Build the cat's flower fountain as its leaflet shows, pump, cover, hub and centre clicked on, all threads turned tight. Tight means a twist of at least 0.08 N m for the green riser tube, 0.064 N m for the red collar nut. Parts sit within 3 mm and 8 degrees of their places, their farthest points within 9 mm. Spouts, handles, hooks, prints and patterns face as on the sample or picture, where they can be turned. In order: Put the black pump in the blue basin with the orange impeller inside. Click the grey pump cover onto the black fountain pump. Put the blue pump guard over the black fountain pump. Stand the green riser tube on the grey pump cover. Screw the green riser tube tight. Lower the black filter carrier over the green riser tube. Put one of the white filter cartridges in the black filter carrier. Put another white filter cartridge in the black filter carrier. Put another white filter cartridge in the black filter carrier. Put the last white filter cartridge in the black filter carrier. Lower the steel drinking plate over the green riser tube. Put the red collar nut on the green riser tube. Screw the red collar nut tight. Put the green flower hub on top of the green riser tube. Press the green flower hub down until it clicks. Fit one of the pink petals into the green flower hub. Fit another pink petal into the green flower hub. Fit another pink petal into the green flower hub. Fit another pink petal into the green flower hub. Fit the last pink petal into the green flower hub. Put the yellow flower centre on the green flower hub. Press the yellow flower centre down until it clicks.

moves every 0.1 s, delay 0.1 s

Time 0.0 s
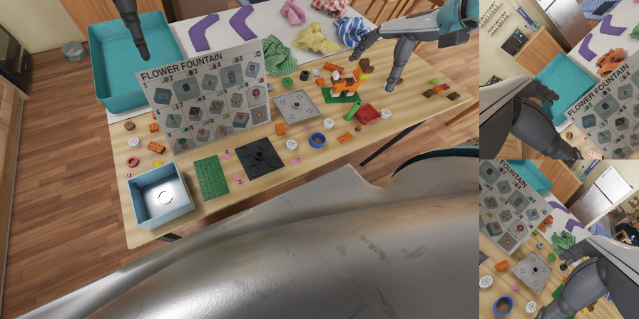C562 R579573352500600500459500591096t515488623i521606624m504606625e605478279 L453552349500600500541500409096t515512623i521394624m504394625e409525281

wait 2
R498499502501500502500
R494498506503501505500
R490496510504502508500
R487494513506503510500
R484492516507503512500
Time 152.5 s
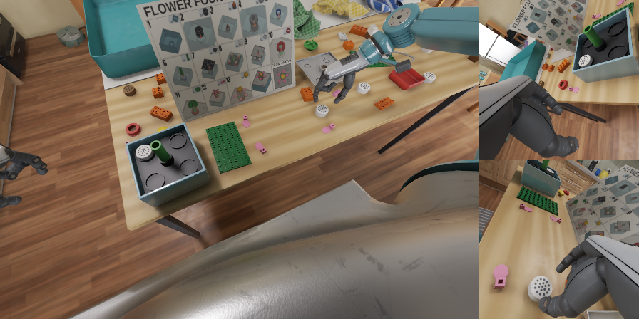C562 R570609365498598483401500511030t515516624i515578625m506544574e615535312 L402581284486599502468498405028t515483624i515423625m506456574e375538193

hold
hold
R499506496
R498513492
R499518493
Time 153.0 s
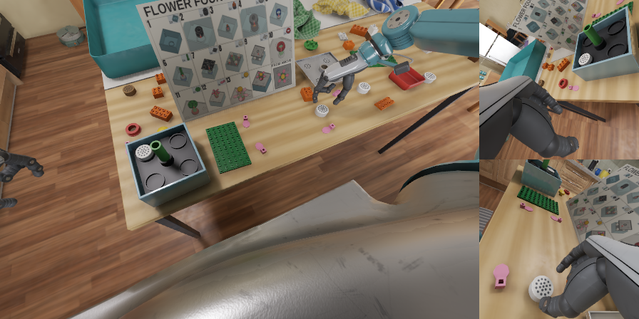C562 R570611363498598483401500511030t515516624i515578625m506544574e615536311 L402581284486599502468497405028t515483624i515423625m506456574e375538193

R500518498
R500512500
hold
hold
hold
Rt500505500i500495500
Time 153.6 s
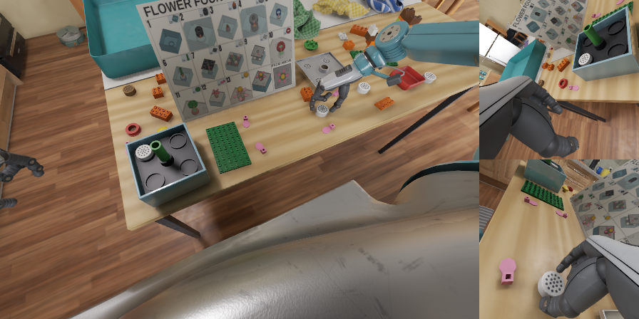C562 R570616363498598483401500511030t515516624i515578625m506544574e614537312 L402581284486599502468497405028t515483624i515423625m506456574e375538193

R500501500
hold
Rt500504500i500496500
Ri500496500
Rt500503500
Rt500501500i500499500
R500498500t500505499i501496499m500500498
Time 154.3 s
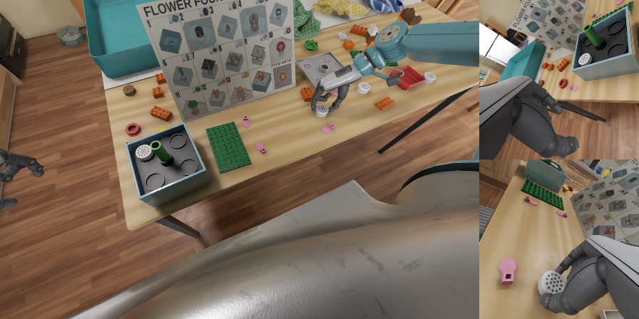C562 R570616363498598483401500511022t515521624i515572625m506544574e614537312 L402581284486599502468497405028t515483624i515423625m506456574e375538193

R500487500t500509498i501492498m500500497
R499473500i501491498m500500497
R497464498t501510499i501491499m500500497
R491462495m500500497
R480471488i501491499m500500497
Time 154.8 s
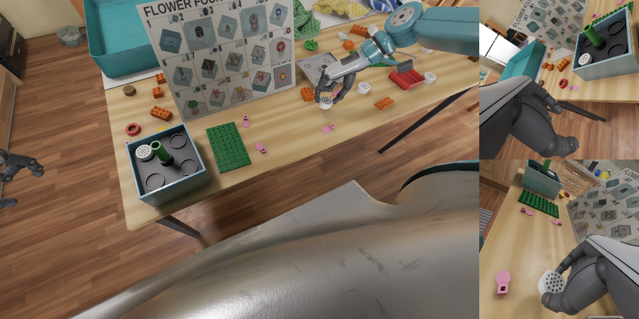C562 R568603362498599483401500511020t515523624i515571625m506544570e617534308 L402581284486599502468497405028t515483624i515423625m506456574e375538193

R468482482500502500500t501509498i501490498m500500497
R459489477
R454490474499503500500m500500497
R452490473499503500500
R452490473500503501500m500500497e496494508
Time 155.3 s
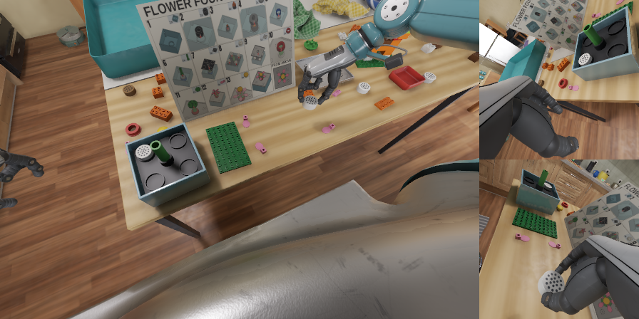C562 R547596350498598483401501515020t515523624i515571625m506544566e619534306 L402581284486599502468497405028t515483624i515423625m506456574e375538193

R452490474500502501500
R453490474500502501500
R453491473499503500500m500501498
R452490473499503500500
R452490473500503501500
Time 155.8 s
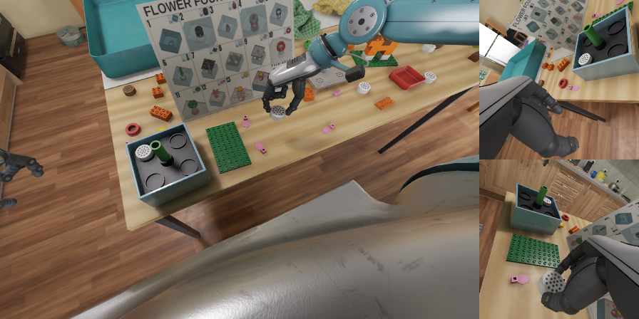C562 R521590336498598483402501519020t515523624i515571625m506545563e612529315 L402581283486599502468497405028t515483624i515423625m506456574e375538193

R452491473500503501500e471484525
R453490473500503501500
R453490474500503500500
R452490474499503500500
R452490473499503501500e451485522
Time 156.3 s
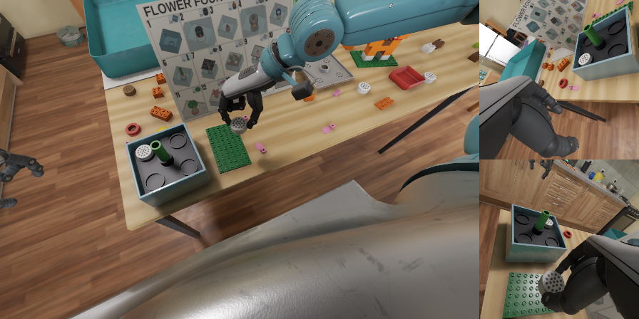C562 R496585322497599483403501523020t515523624i515571625m506545562e592521328 L402581284486599502468497405028t515483624i515423625m506456574e375538193

R453490473500503501500e447485518
R453490473500503501500
R452491474499503501500
R452490474499503501500
R453491473500503500500e443492502
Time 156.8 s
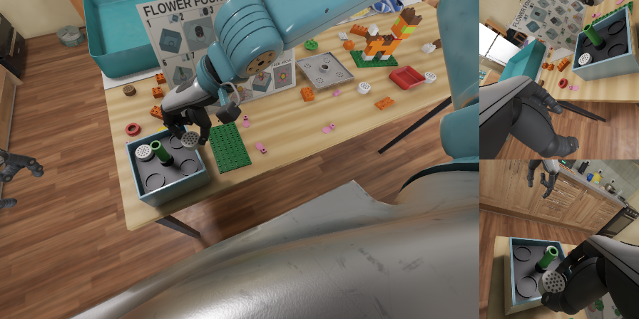C562 R471580307495598483404500528020t515523624i515571625m506545562e563516335 L402581283486599502468497405028t515483624i515423625m506456574e375538193

R455494474500503500500e444492497
R459503477500503501500
R466513481
R477525487500501501500
R488534493
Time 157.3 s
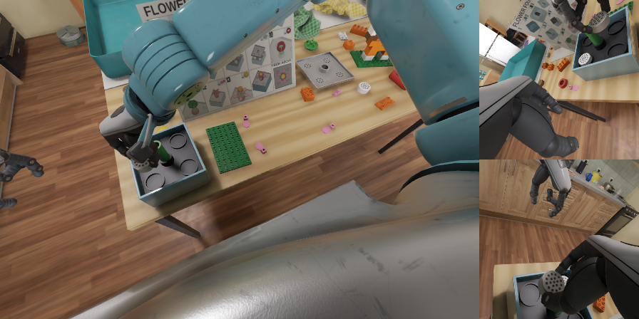C562 R452584296495598483405500532020t515523624i515571625m506545562e538518334 L402581284486599502468497405028t515483624i515423625m506456574e375538193

R495537498
R499532500e493522500
R500520500
hold
hold
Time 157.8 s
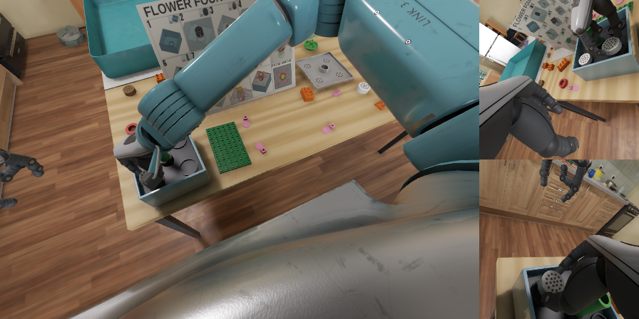C562 R450597296494598483405500532020t515523624i515571625m506545562e535528334 L402581284486599502468497405028t515483624i515423625m506456574e375538193

hold
R501501500
R501503500
R502505500499500500500
R502506501
R502506500499500501500
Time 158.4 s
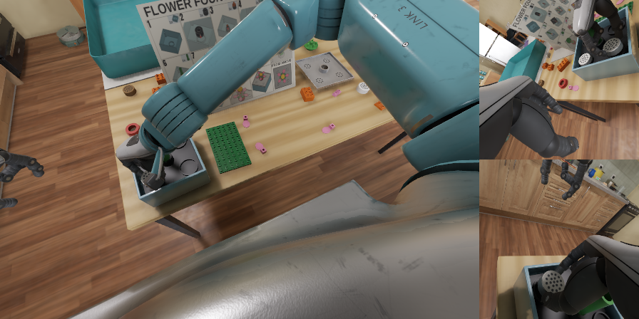C562 R451599296494598483405500532020t515523624i515571625m506545562e536529335 L402581284486599502468497405028t515483624i515423625m506456574e375538193

R501505500
R500505500
R500505500
R500504500
hold
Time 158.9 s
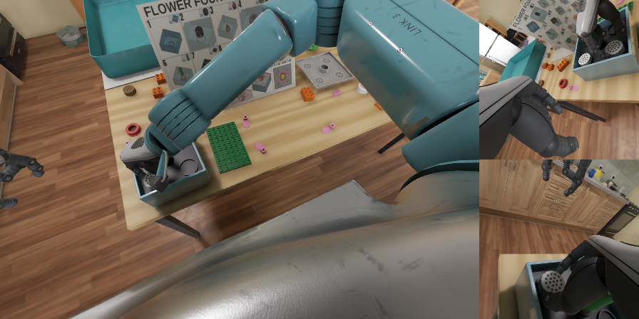C562 R451601296493598482405499532020t516523624i515571625m506545562e536532335 L402581284486599502468497405028t515483624i515423625m506456574e375538193

hold
hold
R500501500t501506499i501494499
Rt500501500i500499500
Rt500499500i500501500
R500498500t500499500i500502500
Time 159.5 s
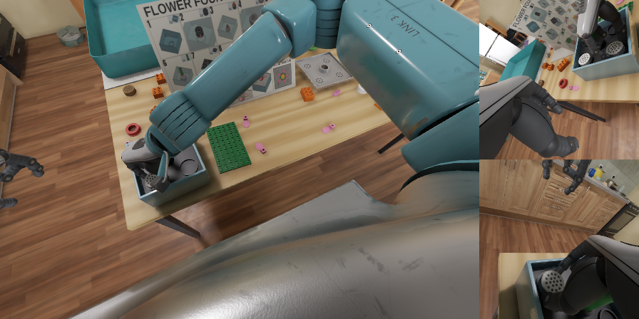C562 R451602296493598482405499532022t516522624i515572625m506545562e536532335 L402581284486599502468497405028t515483624i515423625m506456574e375538193

R500488500t500498500i500502500
R500475500t500497500i500502500
R504465503t500496500i500502500m500500501e508471500
R508461506i500502500m500499505e515466500
R515464512i500502500m500499506
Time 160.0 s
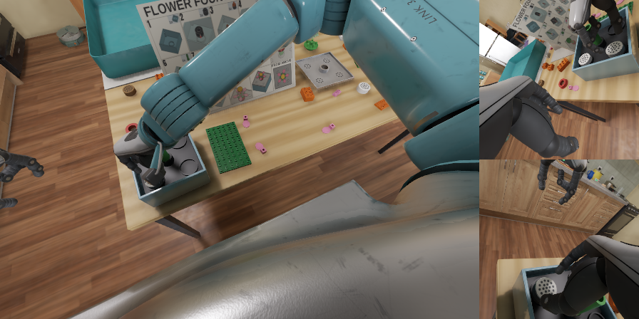C562 R452591297493598482405499532027t516518624i515575625m506545563e540521335 L402581283486599502468497405028t515483624i515423625m506456574e375538193

R522471518m500500506
R528482523m500500506
R530491525m500500506
R529499523
R524504519e529499499
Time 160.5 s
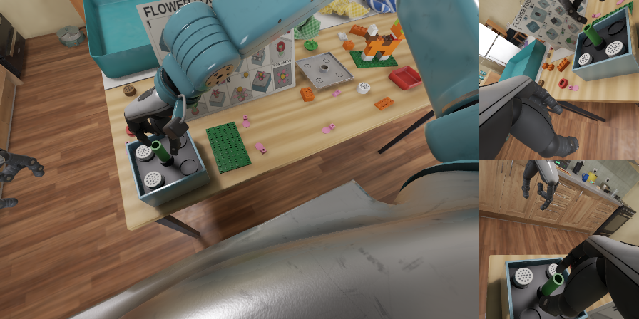C562 R465580307493598482405499532028t516517624i515577625m506544573e559516336 L402581284486599502468497405028t515483624i515423625m506456574e375538193

R514504512e517499499
hold
hold
hold
hold
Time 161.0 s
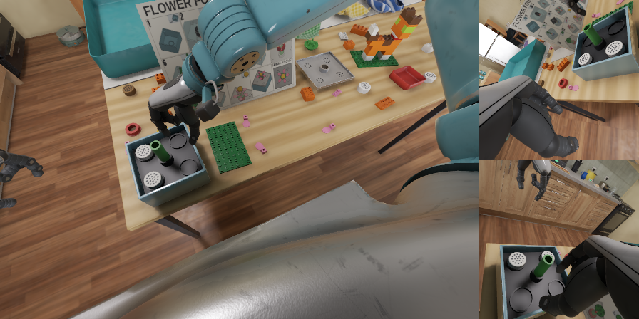C562 R470581311493598482405499532028t516517624i515577625m506544574e564515335 L402581283486599502468497405028t515483624i515423625m506456574e375538193

hold
B501497497
B502487486
B504473472
B505459459
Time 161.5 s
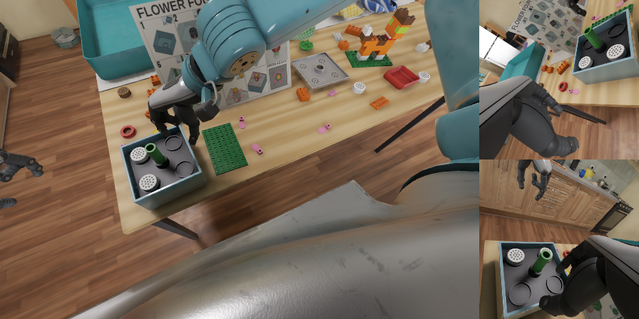C562 R470581311494598482405500532028t516517624i515577625m506544574e564515336 L403581284487599502468498405028t515483624i515423625m506456574e376538194

B506448448
B506442442
B506441440
B506443441
B506449447
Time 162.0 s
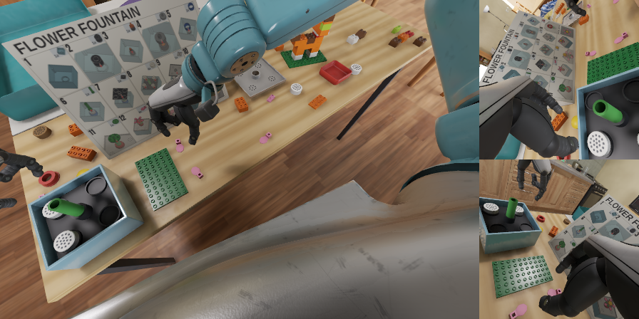C562 R470581311493598482405499532028t516517624i515577625m506544574e563515335 L402581283486599502468497405028t515483624i515423625m506456574e374538193

B505458457
L499500499500500500500 B504470469
B502484483
B502493491
B506489487
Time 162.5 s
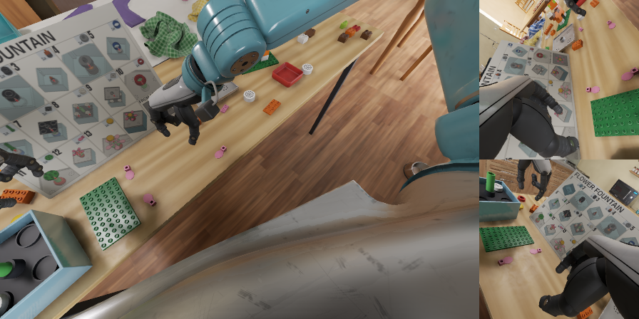C562 R470581311493598482405499532028t516517624i515577625m506544574e563515336 L402581283486599501468497405028t515483624i515423625m506456574e374539194

B513477474
B520464460
B524454449
B526447442
B527445440
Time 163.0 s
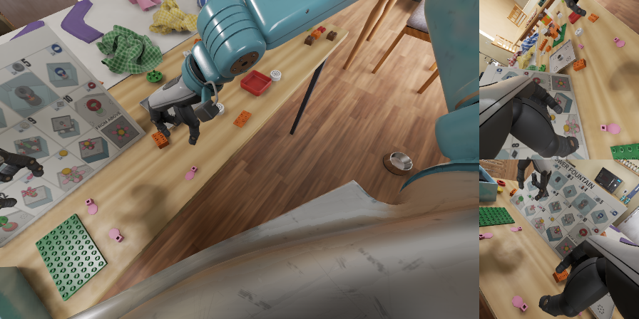C562 R470581311493598482405499532028t516517624i515577625m506544574e564515336 L403581284486599501468497405028t515483624i515423625m506456574e375538194

B526448442
B524454448
B520462457
R499499498 B514473469
B507485483
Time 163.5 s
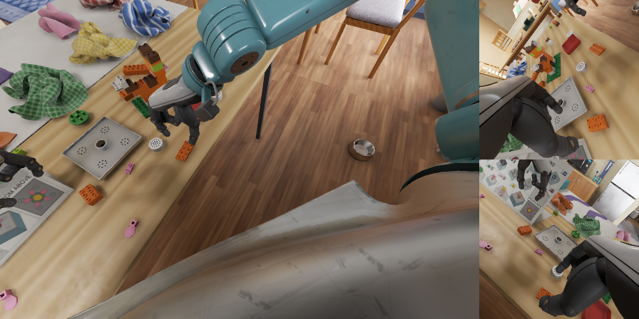C563 R470581311493598482405499532028t516517624i515577625m506544574e563515335 L402581283486599501468496405028t515483624i515423625m506456574e374538193

hold
hold
hold
hold
hold
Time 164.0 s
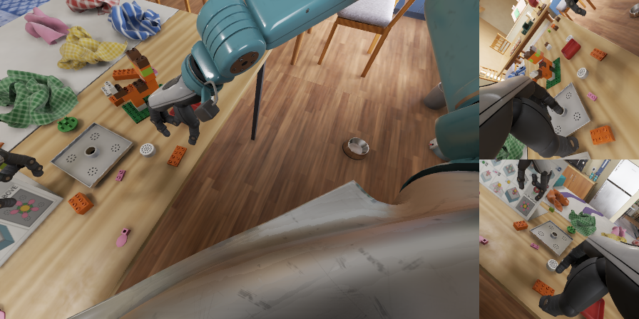C562 R470581311493598482405499532028t516517624i515577625m506544574e563515335 L402581283486599501468497405028t515483624i515423625m506456574e375538193

hold
hold
L507505510499501498500t500501500i500498500
L514511521499502496500
L521517532499502493500
L525520538498502492500
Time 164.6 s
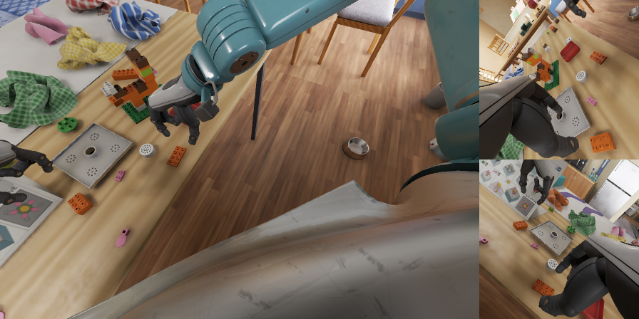C562 R470581311493598482405499532028t516517624i515577625m506544574e563515335 L406584289490600501466497406030t515484624i515422625m506456574e374548204

L528522541498503492500
L529523542498503492500
L529522542498503492500
L528522541498503491500
L527522541498503491500
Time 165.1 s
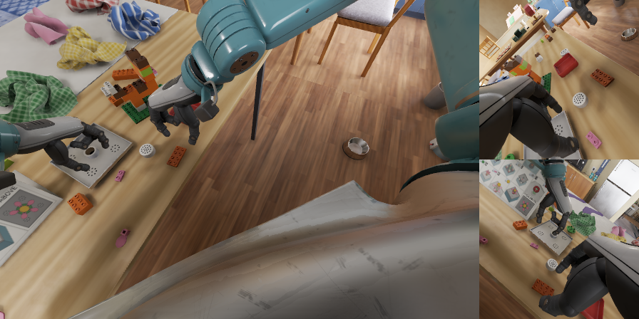C562 R470581311493598482405499532028t516517624i515577625m506544574e563515335 L422596311506600496461498408030t515484624i515422625m506456574e381565229

L525523538498503493500
L519525527499502495500
L510524515500501497500
L504516506
hold
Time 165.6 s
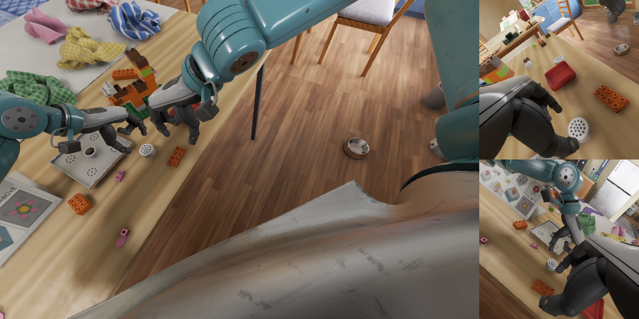C562 R470581311493598482405499532028t516517624i515577625m506544574e563515335 L432608325516598492457500410030t515484624i515422625m506456574e389572241

hold
hold
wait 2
L499500499
hold
hold
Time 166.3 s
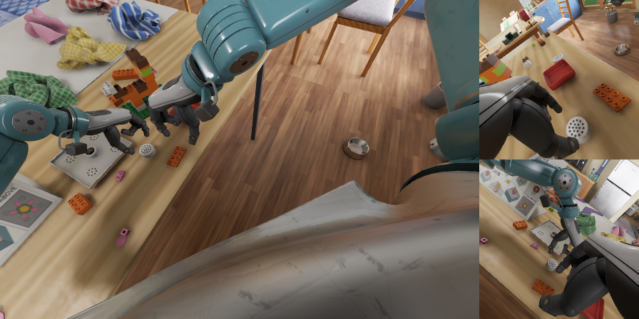C562 R470581311493598482405499532028t516517624i515577625m506544574e563515335 L432608325515599493458500409030t515484624i515422625m506456574e389572240

hold
L503506499
L506513497
L506518498
L503518499
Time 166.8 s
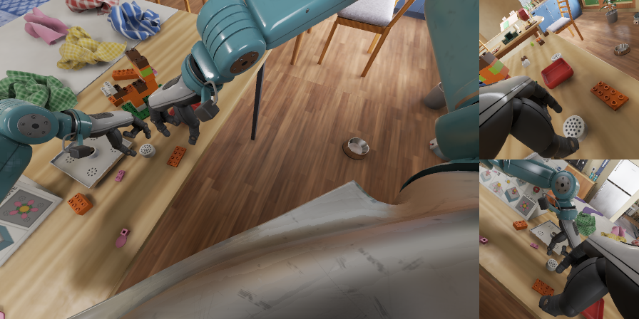C562 R470581311493598482405499532028t516517624i515577625m506544574e563515335 L433612324516599493458500409030t515484624i515422625m506456574e390574240

L500511500
hold
hold
hold
R501505512502502499500t500498500i500502500 L500502500t501495500i500505500
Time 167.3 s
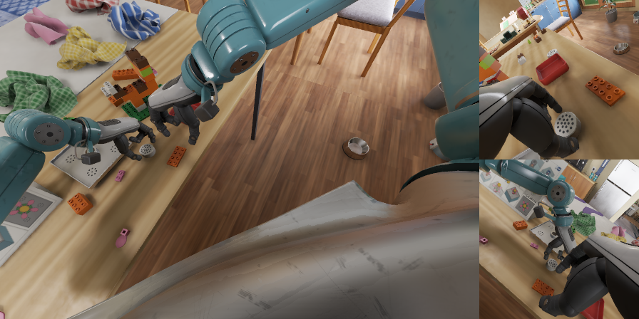C562 R470581311493598482405499532028t516517624i515577625m506544574e563515335 L434616324516599493458500409030t515484624i515422625m506456574e391576239

R501509526504505498500
R502514540506507498500 L500502500t500495500i500505500
R503517547507508497500 Lt500496500i500505500
R503518551508509496500e497504501 Lt500496500i500505500
R502518552509509496500 Li500505500
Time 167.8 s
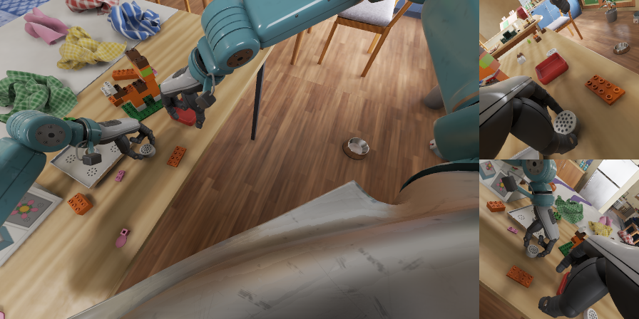C562 R471588332497600493410500543031t515515624i515578625m506544574e564518336 L434616324515599493458500409022t515479624i515428626m506457574e391576239

R502518551509509496500 Lt500498499i500503499
R503519551508509496500 L500498500t500494499i500506499m501500498
R503518552507509495500e487507502 L500489500t501490498i501510498m501500497
R502518552507509495500e484507502 L500478500e494490504
R501517550508509495500e483508501 L500467500t501489498i501511498m500500497
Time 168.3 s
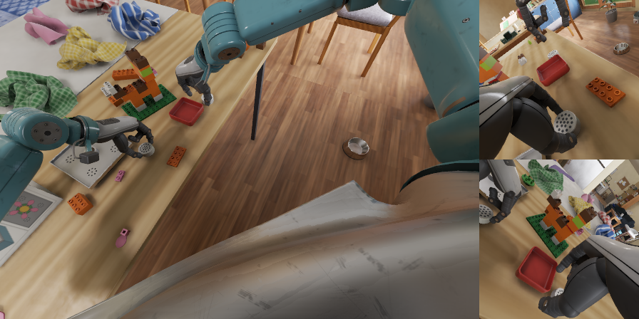C562 R473598360505600506418501557031t515515624i515578625m506544574e558522337 L434612324515599493458500409020t515478624i515429625m507456572e390574240

R502519546507508495500 L500460500m500500497
R501522533505505497500 L500463500m500500497
R500524519503503498500 L500471500m500500497
R500516507 L500484500
R500506502 L500494500m500500497
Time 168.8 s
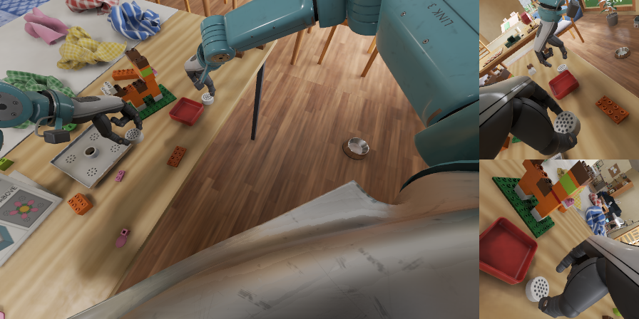C562 R473608375512599513423501564031t515515624i515578625m506544574e551529337 L434596324515599493458500409020t515478624i515429625m507456567e387568243

hold
Lm500500497
hold
hold
R499500499 Lt500489498m500499498
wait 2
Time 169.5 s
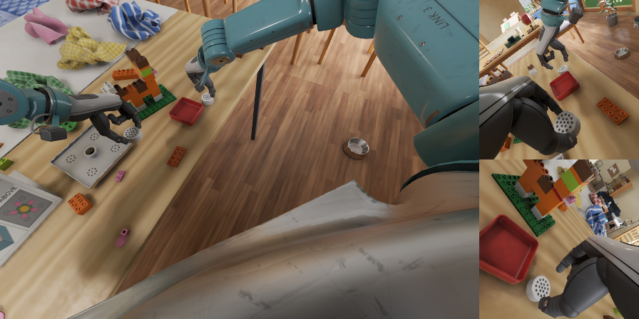C562 R473608375511599513423500564031t515515624i515578625m506544574e551530338 L434596324515599493458500409020t515478624i515429625m507456563e387567243

hold
R501507500
R501514500
R501518500
R500517499
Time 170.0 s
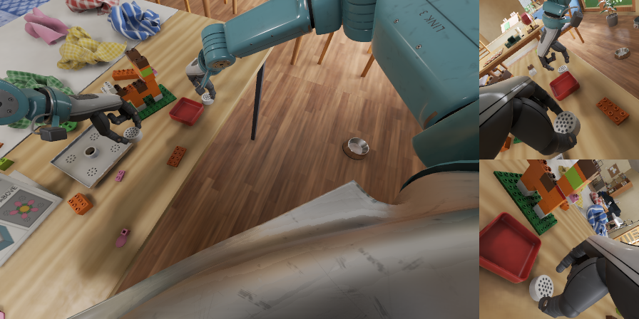C562 R474612375511599513423500564031t515515624i515578625m506544574e550533338 L434596324515599493458500409020t515478624i515429625m507455562e387568243

R500510499
hold
R500500500
hold
Rt500503500i500497500 L501499499
R500501500t500505500i500495500 L507492496500501500500
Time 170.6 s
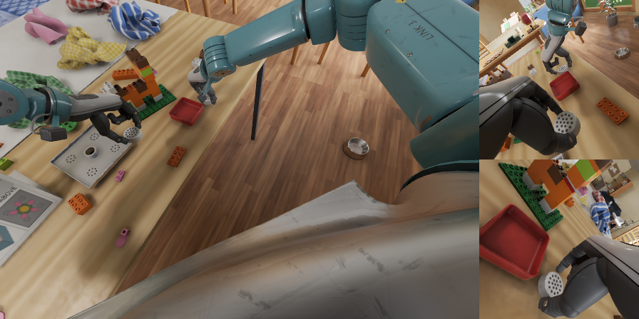C562 R474616375511599513423500564030t516516624i515578625m506544574e550535337 L434596324516599493458500409020t515478624i515429625m507455562e387567243

R500502500 L514484492500502500500
Rt500504500i500495500 L521476487500504500500
Rt500504500i500495500 L525472485500504499500
R500500500i500495500 L524473486500503499500
Rt500499500i500499500 L519479489499503500500
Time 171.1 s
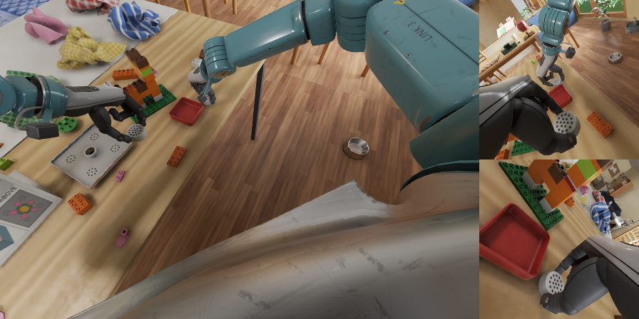C562 R474616375511599513423500564022t516521624i515572626m506544574e550535338 L444584318516598492453501412020t515478624i515429625m507455562e387564246

Rt500503499i501496499 L510488494
R500498500t500508498i501493498m500500497e499495500 L503496498
R500486500t500511498i501490498e501488500
R499471499m500500497e505481500
R499462495m500500497e506477500
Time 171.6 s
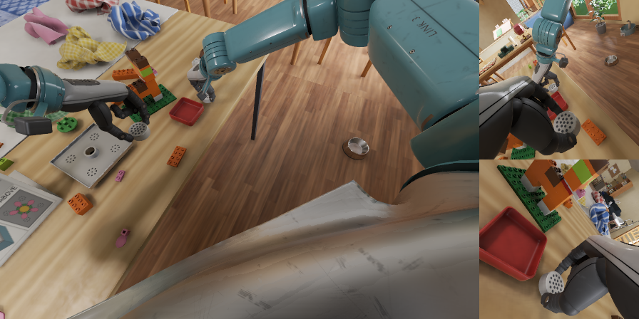C562 R474611375511599513423500564020t515522624i516570625m506544571e551531338 L447581316515598491451500413020t515478624i515429625m507455562e387563247

R498461489m500500497e507476499
R494466475t501510498m500500497e504477498
R491472461m500500497e500479497
R489475452e494480496
R488474450m500500497
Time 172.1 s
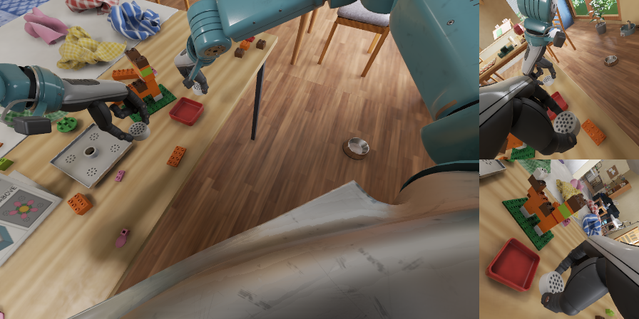C562 R470593360511598513423500564020t515522624i516570625m506544567e552519336 L447581316515598491451500413020t515478624i515429625m507455562e387563247

R488474449
R489475452m500500497
R490479458
R493484467e486486494
R496491482500500500500e492490495
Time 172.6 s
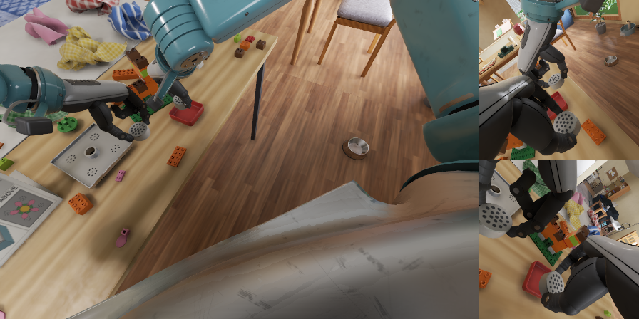C562 R465582337511598513424500564020t515522624i516570625m506544563e546511334 L447581316515598491451500413020t515478624i515429625m507455562e387563247

R499497494
hold
hold
B500501501
B498505509
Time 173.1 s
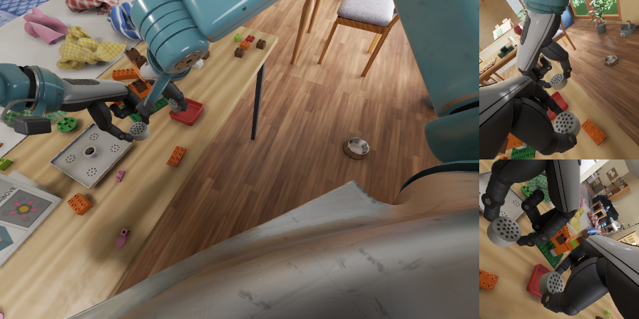C562 R465580335511598513424500564020t515522624i516570625m506544563e545509333 L447581316515598491451500413020t515478624i515429625m507455562e387563247

L500500500 B496511524
B493518541
B490525555
Rt502509499m500501500 B489529563
B488530566
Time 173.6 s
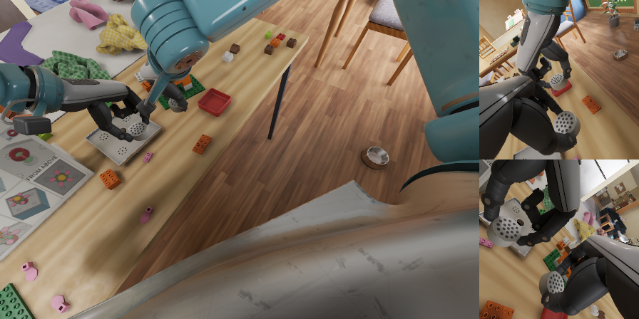C562 R465581335511598513423500564020t515522624i516570625m506544563e545509333 L447581316515598491451500413020t515478624i515429625m507455562e387563247

B488529565
B490526558
B492521547
B495514532
B498506515
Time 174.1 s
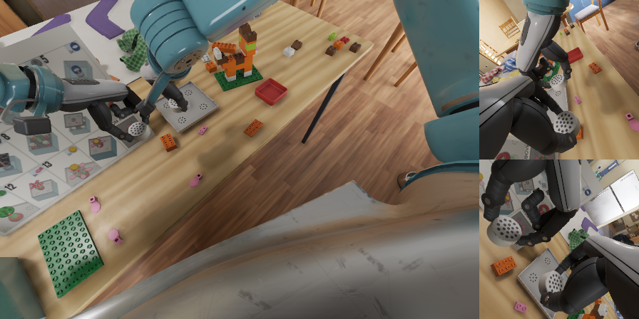C562 R465581335511598514424500564021t516522624i515570625m506545563e546509333 L447581316516598491451500413020t515478624i515429625m507455562e388563247

B500504509
B500509519
B500518537
B500526553
B499531562
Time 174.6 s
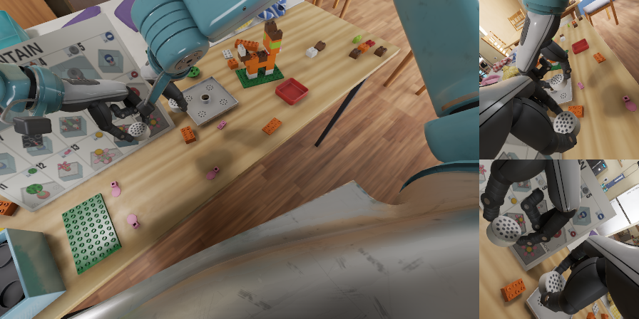C562 R465581335511599513423500564021t516522624i515570625m506545563e545509333 L447581316515598491451500413020t515478624i515429625m507455562e387563247

B499532566
B499532565
B499529559
R500500500 B500523548
B500516534
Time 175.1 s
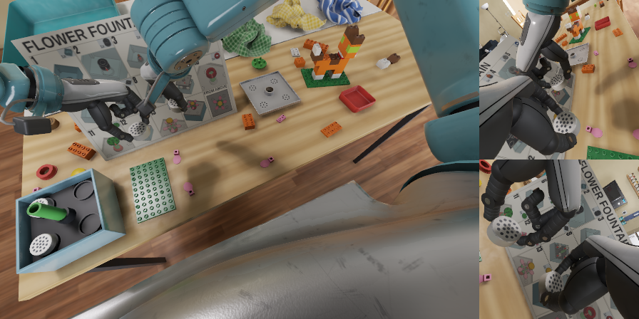C562 R465581335512598514424500564021t516522624i515570625m506545563e546509333 L447581316516598491451500413020t515478624i515429625m507455562e388563247

B500508517
B501504510
B503508518
B506517535
B509525551
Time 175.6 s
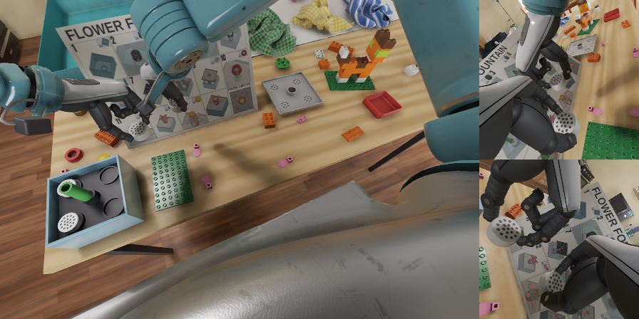C562 R464581335511599513423500564021t516522624i515570625m506545563e544509333 L447580316515599491451499413020t515478624i515429625m507455562e386563247

B510530562
B511532566
B511531565
Rt500510498 B510528558
B507523547
